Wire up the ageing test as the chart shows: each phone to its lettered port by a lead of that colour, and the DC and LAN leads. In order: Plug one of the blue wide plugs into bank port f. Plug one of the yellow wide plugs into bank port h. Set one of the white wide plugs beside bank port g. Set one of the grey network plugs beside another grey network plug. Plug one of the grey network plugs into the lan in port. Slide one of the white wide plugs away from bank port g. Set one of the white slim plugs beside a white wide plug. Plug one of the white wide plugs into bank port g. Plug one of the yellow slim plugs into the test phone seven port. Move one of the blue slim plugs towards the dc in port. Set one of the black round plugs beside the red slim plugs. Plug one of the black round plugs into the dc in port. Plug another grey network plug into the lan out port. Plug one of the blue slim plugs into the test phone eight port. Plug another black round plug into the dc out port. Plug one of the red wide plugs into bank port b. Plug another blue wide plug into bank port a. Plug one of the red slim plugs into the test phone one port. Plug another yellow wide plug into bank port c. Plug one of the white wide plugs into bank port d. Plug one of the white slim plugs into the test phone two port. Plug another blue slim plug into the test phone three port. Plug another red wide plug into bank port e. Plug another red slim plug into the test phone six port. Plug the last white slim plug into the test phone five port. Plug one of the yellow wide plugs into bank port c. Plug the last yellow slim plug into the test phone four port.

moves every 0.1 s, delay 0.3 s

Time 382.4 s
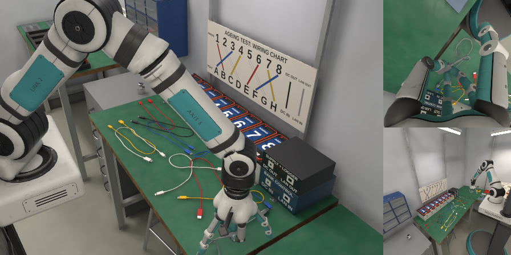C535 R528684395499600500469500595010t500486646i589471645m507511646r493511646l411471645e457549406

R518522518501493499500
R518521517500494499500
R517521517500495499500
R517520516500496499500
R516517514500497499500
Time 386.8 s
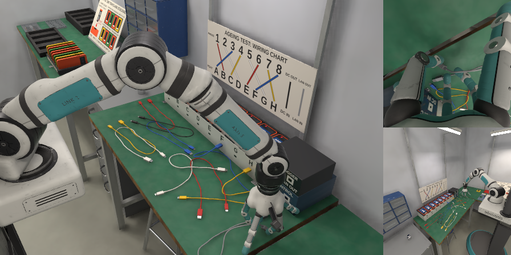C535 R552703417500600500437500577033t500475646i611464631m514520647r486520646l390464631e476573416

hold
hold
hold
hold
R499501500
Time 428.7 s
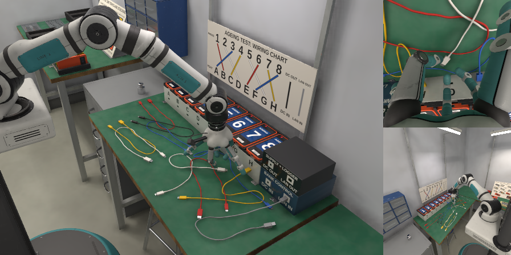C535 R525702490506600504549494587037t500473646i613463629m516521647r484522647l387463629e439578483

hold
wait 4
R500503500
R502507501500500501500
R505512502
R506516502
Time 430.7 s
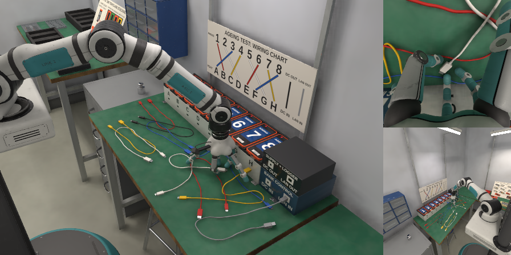C535 R527712491504600503546496589037t500473646i613463629m516521647r484522647l387463629e443588484

Rt500499500m497496500r504495500
Rm497496500r504495500
Rm496495500r504495500
Rm496495500r504495500
Rm496495499r504495499
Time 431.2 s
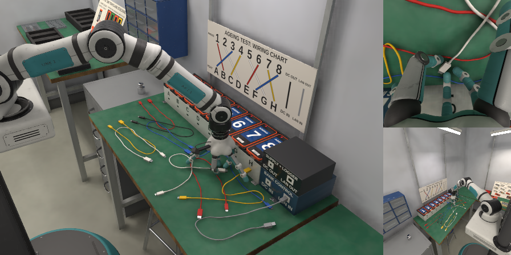C535 R527712491504600502546496589028t500474647i613463629m512516647r488516647l387463629e443588484

Rm496495499r504494499
Rm496495500r504495499
Rr505494502
Rm495494502r505494501
Rm494494500r503497499
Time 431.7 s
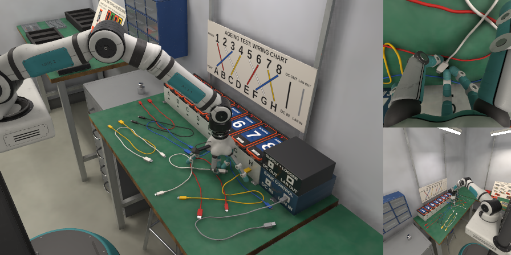C535 R527711491504600502546496589017t500474647i613463629m507510647r493509647l387463629e443588484

Rm493494498r501501497
Rt500505498r506497497l500500501
Rt500513494i497501503m490492493r511490494l502501502
Rt500519490i495502505m487487488r515484489l506502505
Rt500519490i494502505m485485487r516483487l506502505
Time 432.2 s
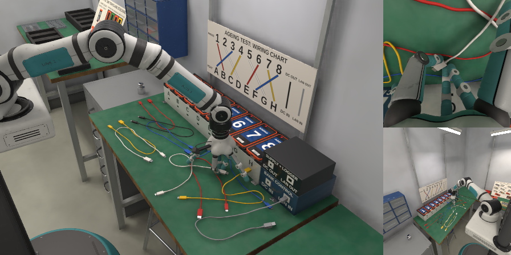C535 R527711491504600503546495589011t500473647i613463629m506503650r493504649l387463629e443588484

Ri494502505l506502505
Ri494502505l506502505
Ri494502505l506502505
Ri494502504l506502504
R498502499i494502504l506502504
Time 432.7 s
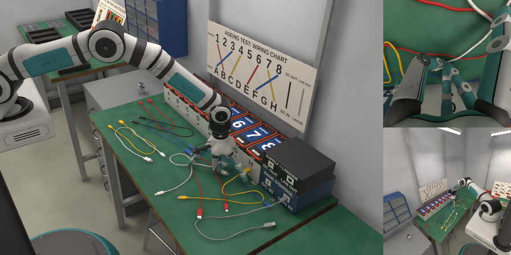C535 R527711491505600503546495589003t500482644i607465634m504497647r496502649l392465633e442588484

R497499499499500502500i493502504l507502504
R495495498498499503500i493502504l507502504
R488492496498496503500i494502503l507502504
R479490493499492502500t500509495i495502503m489496494r509489492l507502504
R470493490499487501500t500508496i496501502m489496495r509490493
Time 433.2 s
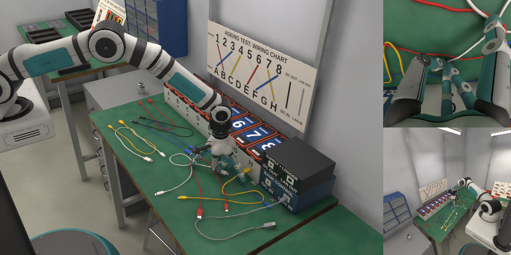C535 R527711491504600503546496589003t500481644i599468640m504497647r497502649l401468640e443588484

R466497488499482501500t500510494i497501501m488495493r510488491
R467499487500475501500t500512493m488493492r511486490
R470499486500470500500t500514492m487492491r513485488
R474499487500467500500
R480500490500467501500
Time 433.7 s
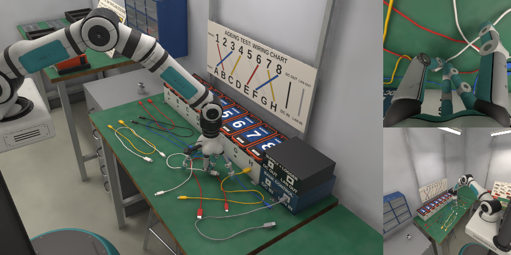C535 R515708487500600500528500596003t500481644i590471645m504495646r498501648l410471645e439578483

R494502496500469501500
R508504502500473500500
R516505507500481500500
R518504509500490500500
R516503509500496500500t500512493m488495493r510488491
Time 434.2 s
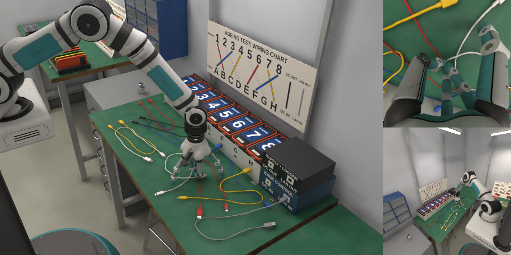C535 R505709481500600500470500595003t500480645i589471645m504494646r499500648l411471645e435571480

R511503507t500509495i499500501m490497495r508491493
R506503504
R503502502500500499500t500511495m488495494r509489492
Rt500513493m487494492r510488491
Rt500515492m485492491r510486490
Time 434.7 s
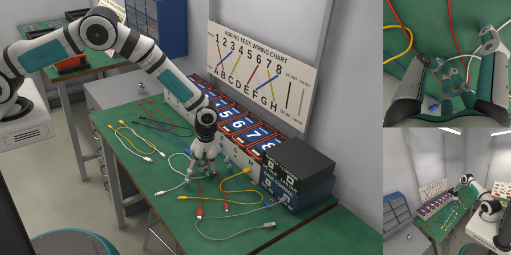C535 R513711485499600500452500588003t500480644i589471645m504494646r499500648l411471645e439579482

Ri501500499
Rt500516491r511486489
Rt500512494m490493493r508489493
Rt500504498i500500501m496498498r503496498
Rt500499500i499500501m500501500r500499500
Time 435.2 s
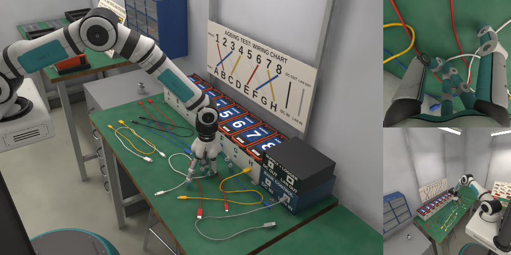C535 R513711485500600499452501588003t500480645i588471646m504494646r499500647l411471645e439579483

Rm503504501r499500500
Rt500499500m500501496
Rt500498501m501503498r499500500
R500502500t500495501m502505498r499501500
Rt500489502i508497496m505511501r497502494l492498496
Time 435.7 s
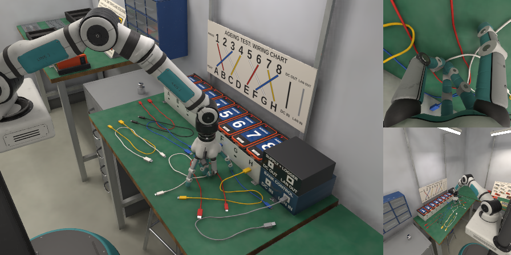C535 R514711485500600499452501588004t500480644i589471646m506495646r498502649l411471645e439579483

Rt500486503i513496492m506513501r490512496l487496492
Rt500487503i513496492m507514502r490513499l487496492
R498499499t500491502i513496491m503513503r491514502l487496491
R498494499t500499500i513496490m502510502l489496491
R498488499t500503500i511497492m501508502r497506501l491497492
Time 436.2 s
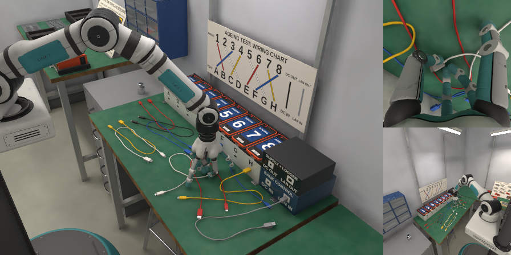C535 R514712486500600499452501588015t500471645i595469643m510503644r495504644l404469642e439579483

R497481499501503499500t500508500
R496477498501507499500t500506500m501503500
R494481497502516498500t500506500
R493487496504524497500t500502499m499500499r501499499
R493492496505530496500t500504498i500499500m497497498r502497498l501501502
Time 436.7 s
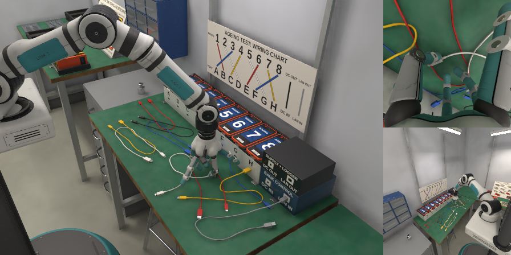C535 R513708485501600500454500589036t500468647i613464629m514518647r486519647l389464630e438576482

R493494497505533496500t500503500i501499498m500501500r500501500l499500500
R492496498506533496500t500503499i501499499m499499499r501499499l501500501
R492497498507533497500t500506497i498501502m498496498r503496498l503501503
R492497499508533498500t500500501i501500499m501501501r499501501l499500499
R493498500508533498500
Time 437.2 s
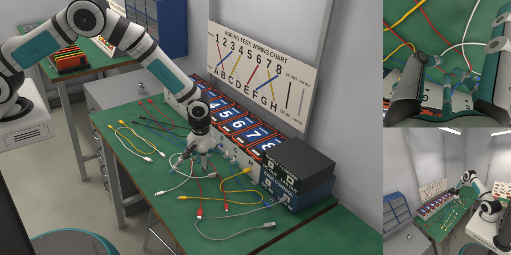C535 R511701484508600505497495600030t500475646i611464631m513518645r487518646l387464629e433567480

R494498501508533499500t500497502l497499497
R494498501509533500500
R494498501509533500500
R494498502510532500500
R495499503510532500500
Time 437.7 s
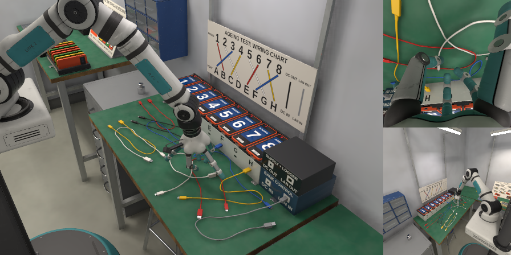C535 R507700484517598511556481581031t500476647i612464630m514519646r486519646l389464631e429562478

R496499503511532501500
R497499504511532502500
R498499503511531502500
R498499504512531502500
R499499503513531502500
